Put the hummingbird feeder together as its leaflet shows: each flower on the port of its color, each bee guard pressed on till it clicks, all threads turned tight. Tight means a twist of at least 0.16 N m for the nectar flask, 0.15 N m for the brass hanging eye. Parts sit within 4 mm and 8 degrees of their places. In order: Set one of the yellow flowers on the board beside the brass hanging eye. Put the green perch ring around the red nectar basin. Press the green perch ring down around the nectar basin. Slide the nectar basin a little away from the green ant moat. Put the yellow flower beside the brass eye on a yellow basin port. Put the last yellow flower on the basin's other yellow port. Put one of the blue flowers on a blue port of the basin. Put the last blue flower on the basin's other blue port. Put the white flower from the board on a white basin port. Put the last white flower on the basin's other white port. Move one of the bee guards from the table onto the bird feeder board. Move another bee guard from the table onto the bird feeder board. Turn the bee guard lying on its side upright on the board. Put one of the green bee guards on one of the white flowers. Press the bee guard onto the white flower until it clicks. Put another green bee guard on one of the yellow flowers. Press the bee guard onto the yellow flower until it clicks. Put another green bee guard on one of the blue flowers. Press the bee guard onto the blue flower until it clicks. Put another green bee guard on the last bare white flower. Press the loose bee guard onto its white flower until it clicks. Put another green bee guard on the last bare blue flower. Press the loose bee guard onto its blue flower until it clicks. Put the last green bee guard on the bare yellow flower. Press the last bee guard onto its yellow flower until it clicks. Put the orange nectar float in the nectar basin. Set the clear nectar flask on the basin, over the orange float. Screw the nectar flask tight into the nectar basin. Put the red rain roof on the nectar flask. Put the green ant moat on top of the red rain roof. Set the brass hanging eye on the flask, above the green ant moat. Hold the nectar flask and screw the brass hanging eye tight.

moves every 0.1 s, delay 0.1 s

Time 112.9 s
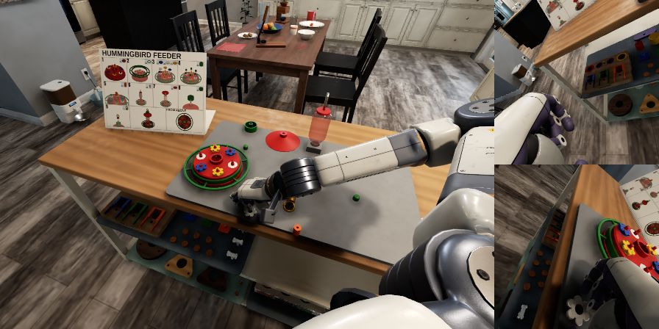C543 R501633341498600501416498555026t516518606i516576607m506544574r490540566l478539560e600554326 L372617268499600509513509401023t517480606i516427608m506456574r490460566l479461559e374553159 E467544

hold
hold
Rt501505500i500495500
hold
hold
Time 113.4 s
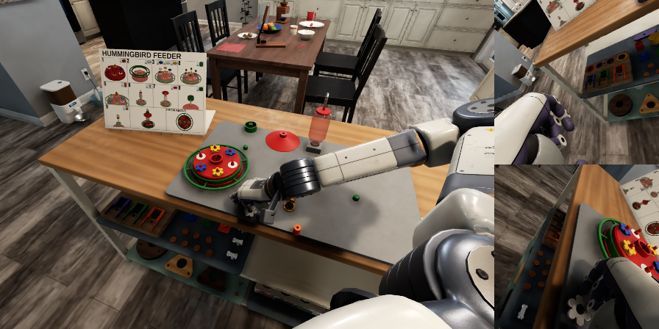C543 R501634341498600501416498555024t516519606i517573607m506544574r490540566l478539560e600555327 L372617268499600509513509401023t517480606i516427608m506456574r490460566l479461559e374553159 E467544

Ri500495500
hold
Ri500495500
Rt501498500i501495500
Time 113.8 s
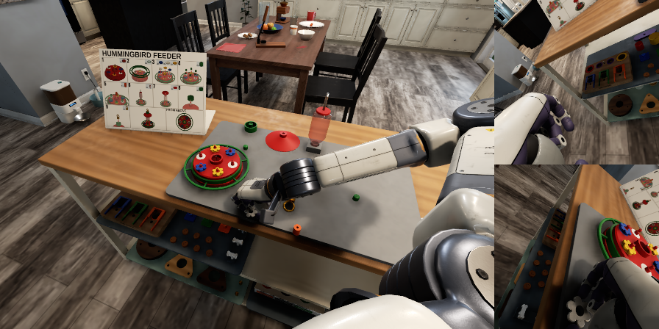C543 R501634341498600501416498555020t516521606i517568607m506543574r490540566l478539560e600555327 L372617268499600509513509401023t517480606i516427608m506456574r490460566l479461559e374553159 E467544

hold
Ri500495500
Ri500495500
Rt500499501i500495500
